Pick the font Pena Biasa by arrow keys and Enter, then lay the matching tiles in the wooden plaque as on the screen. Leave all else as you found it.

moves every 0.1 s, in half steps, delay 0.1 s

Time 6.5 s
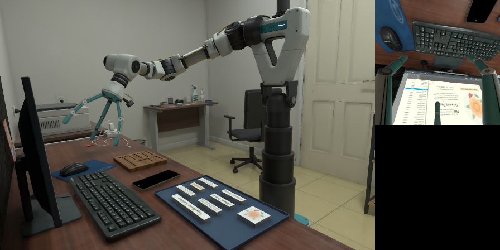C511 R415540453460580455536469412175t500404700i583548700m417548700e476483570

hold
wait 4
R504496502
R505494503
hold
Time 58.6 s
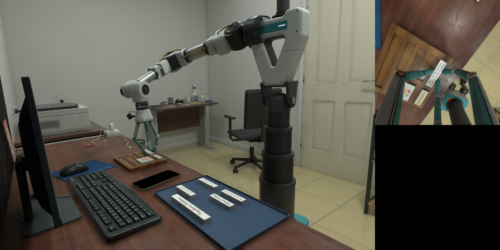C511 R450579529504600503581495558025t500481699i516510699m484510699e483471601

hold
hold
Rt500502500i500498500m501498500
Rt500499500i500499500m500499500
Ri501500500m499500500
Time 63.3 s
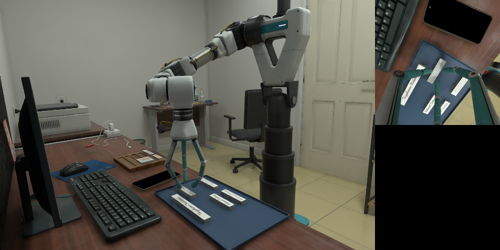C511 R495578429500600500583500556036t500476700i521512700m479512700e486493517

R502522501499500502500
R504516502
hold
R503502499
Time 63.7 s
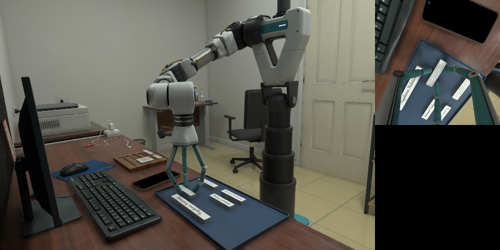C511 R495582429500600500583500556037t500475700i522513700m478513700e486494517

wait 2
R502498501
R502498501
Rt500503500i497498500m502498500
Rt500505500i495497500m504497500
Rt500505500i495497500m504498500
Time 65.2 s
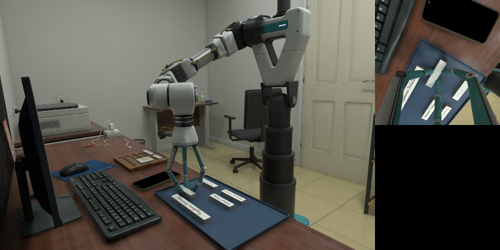C511 R495581429499600500583501556023t500481699i514510699m485510699e486494517

R480438539
R464434569502500496500
R448448597502500496500
R440464615503498495500
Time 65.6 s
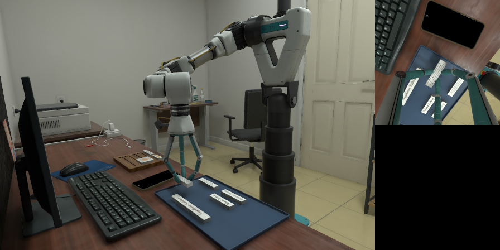C511 R491572436500600500583500556023t500481699i514510699m485510699e480489527

R435482622503498495500
R434492624503498495500
R434496624503500495500
R434498624503500495500
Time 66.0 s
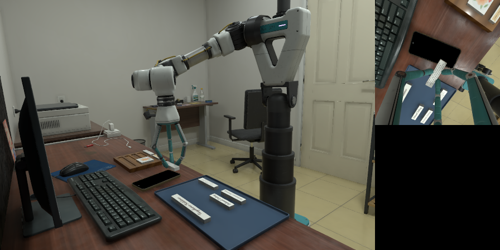C511 R480569457503600501582497557023t500481699i514510699m485510699e475486548

R434496624503500495500
R434496624503498495500
R434498624503498495500i497495498
R434498624503498495500
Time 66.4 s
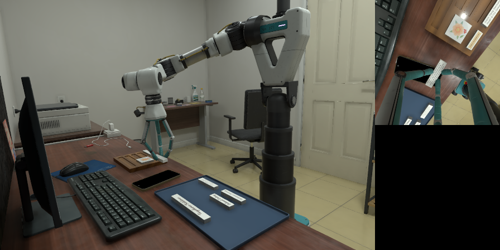C511 R470569476506600502582494557023t500481699i514510699m485510699e474483563

R434496624
R434496624504500495500
R434498624
R435500620503500495500
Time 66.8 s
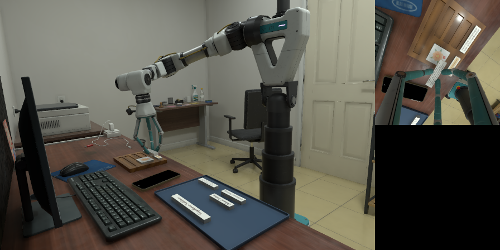C511 R457569501510599503581490557023t500481699i514510699m485510699e477477583

R440506611
R448512597
R462522573501500498500e510486531
R475528550
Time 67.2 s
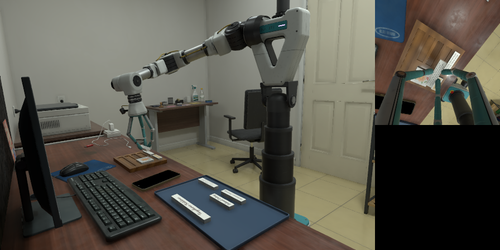C511 R447570519512599504581488557023t500481699i514510699m485510699e480473593

R488526525
R497522512
R501514503
hold
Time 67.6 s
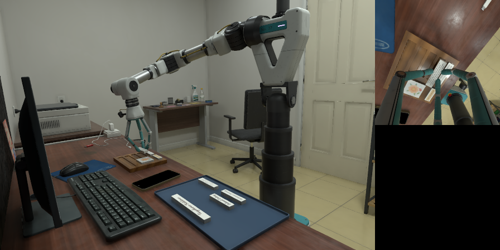C511 R444575524513599504581487557023t500481699i514510699m485510699e480474593

R503500499
hold
hold
R504502500498498504500
R506508501497498505500
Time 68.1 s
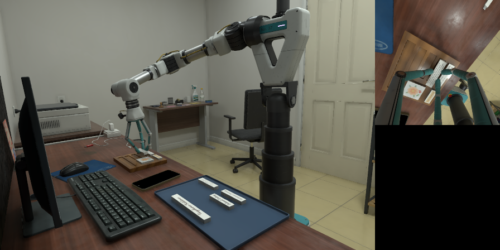C511 R444576524512599504581488557023t500481699i514510699m485510699e480474593

R506510501
R504510500
R503506499
R500502500
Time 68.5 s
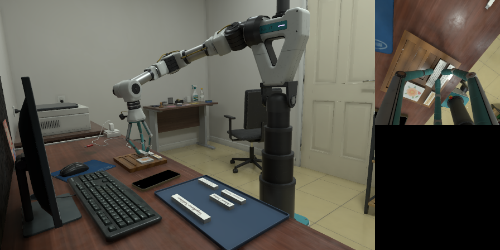C511 R444578524510599503581490558023t500481699i514510699m485510699e480474594

R500500500500502504500
R502500501501502507500
R504502500500500509500
R506502501500500509500
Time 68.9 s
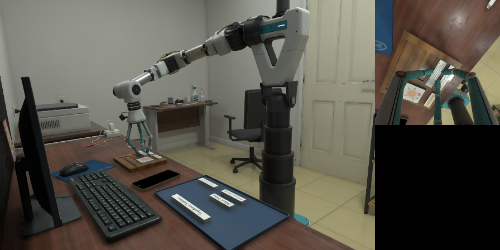C511 R444579524508600503581492557023t500481699i514510699m485510699e481474594

R504502500499500506500
hold
hold
hold
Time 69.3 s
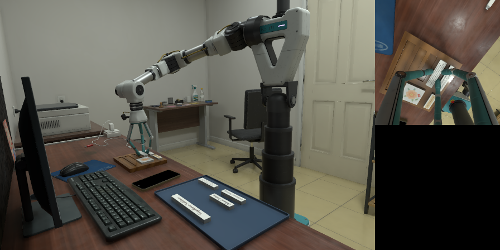C511 R444579524505600503582495558023t500481699i514510699m486510699e481474595

Rt500504499i497497499m502497499
Rt500501500i499499500m501499500
Rt500499500i501500500m499500500
Rt500498500i501500500m499500500
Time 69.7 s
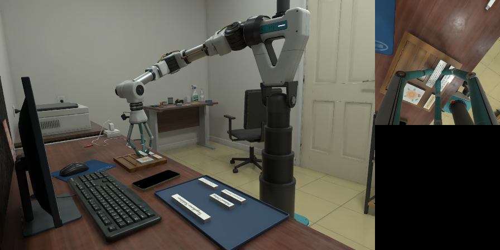C511 R444579524504600503582495558024t500481699i514511699m485511699e481474595

Rt500497500i502501500m498501500
Rt500497500i503501500m497501500
Rt500497500
Rt500497500i504501500m497502500
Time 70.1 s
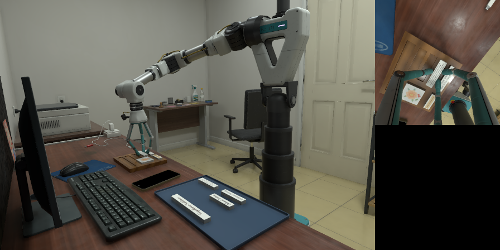C511 R444579524505600503582495558027t500479699i515511699m484511698e481474595

Rt500497501i504502501m496502501
R503496499t500497501i504502501
R503494499
R503490499
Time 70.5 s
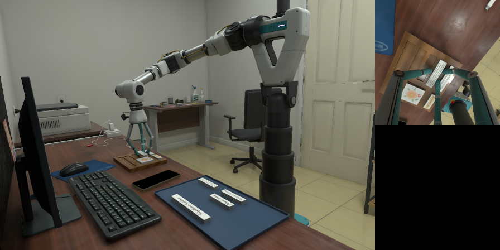C511 R444579524505600503582494558032t500476699i518512699m482512699e481474595

R504482500t500501500
R509468495t500502500
R516456485
R534452461i501499500m500499500
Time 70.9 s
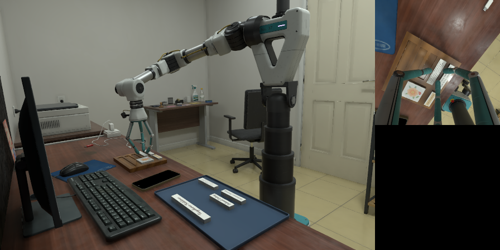C511 R445575524505600503582495558033t500477699i519513699m480513699e481472596

R554454435t500499500
R574464411499500502500
R583476402m499500500
R587490397
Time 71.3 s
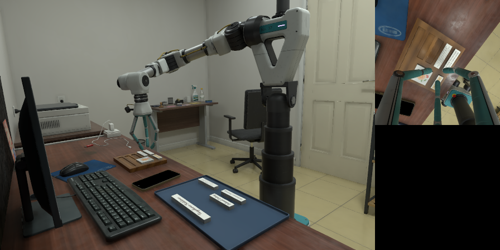C511 R455569510504600502582496558034t500476699i520512699m480512699e479474591

R587496397
R588498395499500502500
R588498395
R590498396e489528415
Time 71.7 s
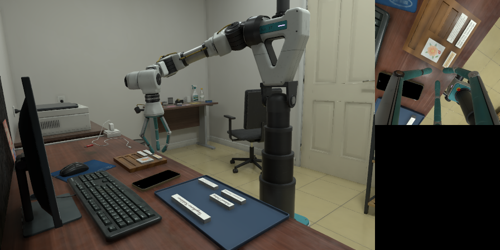C511 R469569492503600502582496558034t500476699i520512699m479512699e476480578

R587498397
R587496397499502502500
R587498397
R588498395
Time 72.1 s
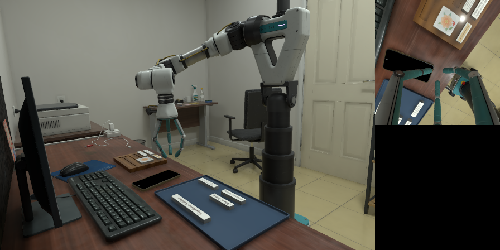C511 R482569477502600502582497557034t500476699i520512699m479512699e475484565

R588498395497500501500
R588498395
R587498397
R589498398499500502500
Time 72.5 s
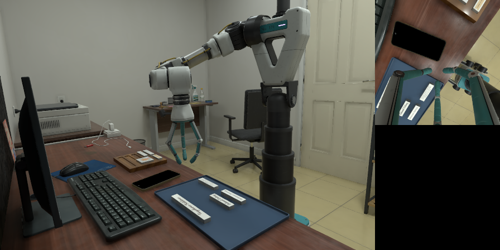C511 R498569456502600501582498557034t500476699i520512699m479512699e477490542

R587498397
R589498398498502504500
R587498397
R587500397
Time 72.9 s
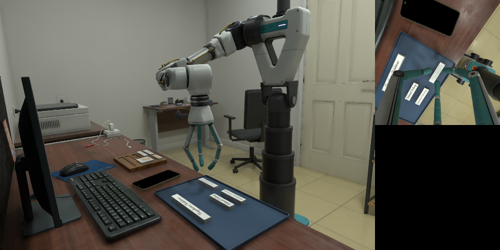C511 R513569438501600501583499556034t500476699i520512699m479512699e484493522

R584504400
R577510410497500501500
R567518423
R549526446
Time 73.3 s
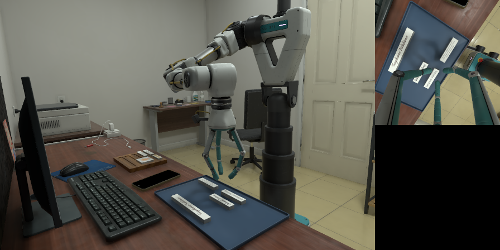C511 R526571422500600501583499556034t500476699i520512699m479512699e494495505

R534532465
R517530482
R508524493
R503514499
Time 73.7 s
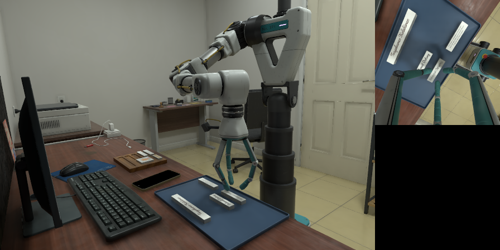C511 R530576417500600500583500556034t500476699i520512699m479512699e498497500

R503508499
R502502501499500502500
hold
hold
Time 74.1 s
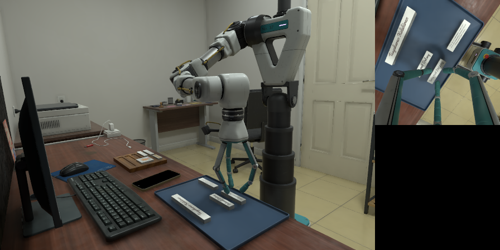C511 R530577417500600500583500556034t500476699i520512699m479512699e498497500

hold
R504508500t500499500i502501500m499500500
R505516498500502500500
R505522498
R504522500
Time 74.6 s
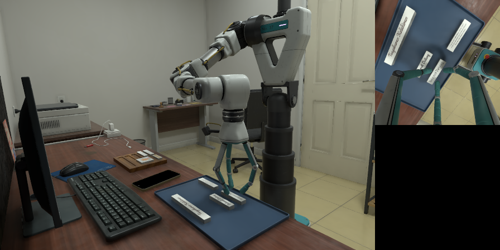C511 R530579417500600500583500556037t500475700i522513699m479512699e499498500

R503516499
R503510499
hold
hold
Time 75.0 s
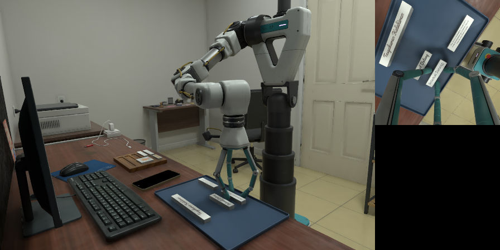C511 R530582417500600500583500555037t500475700i522513699m479512699e500499500

hold
Rt500503500i498499500m502499500
Rt500505500i496498500m504498500
R502498501t500505500i496498500m504498500
Rt500504500i496497500m504498500
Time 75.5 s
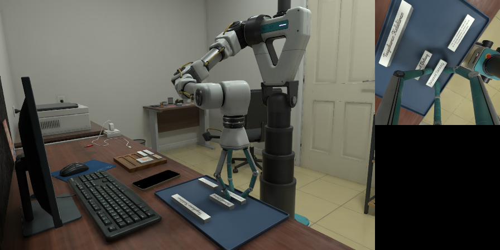C511 R530582417500600500583500555030t500479700i519511699m481511699e500499500

Rt500502499i499499499m502499499
Rt500504498i496497498m505497498
Rm504497499
R503496499t500505499i496497499m503496499
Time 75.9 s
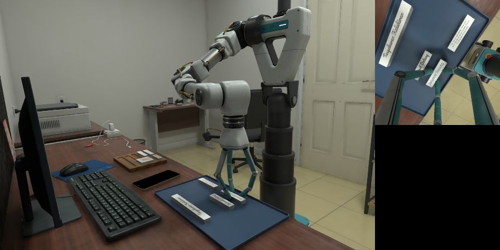C511 R530582417500600500583500555026t500480699i516510698m484510699e500499500

R502490501
R500472504i498497500
R493454510t500504499
R475440530501500498500
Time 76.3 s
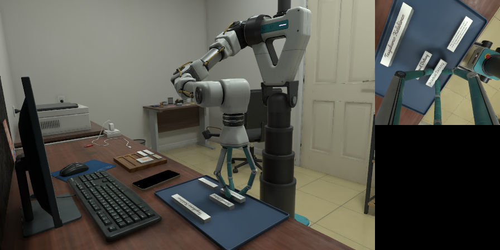C511 R530580417500600500583500556025t500481699i516510699m484510699e499498501

R453436553
R431448578502500496500
R419464590502498496500
R411482597502498496500
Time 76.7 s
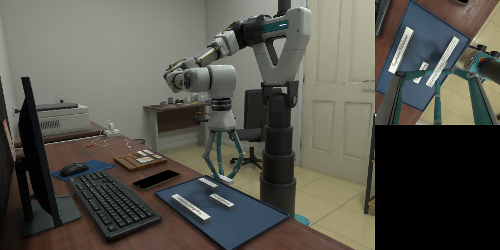C511 R521570427501600500583499556025t500480699i516510699m484510699e491495508

R410492599502498496500
R412496600
R410498599503500497500i499496499m501496499
R410496599504500495500
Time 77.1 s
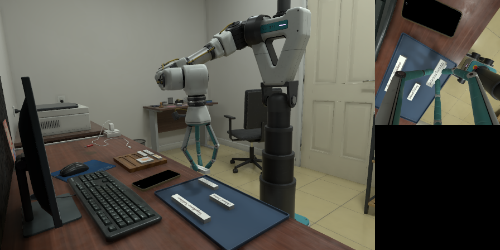C511 R504569446503600500583497556025t500480699i516510699m484510699e480491532

R410496599
R410498599502498496500
R412498600502498496500
R412498600
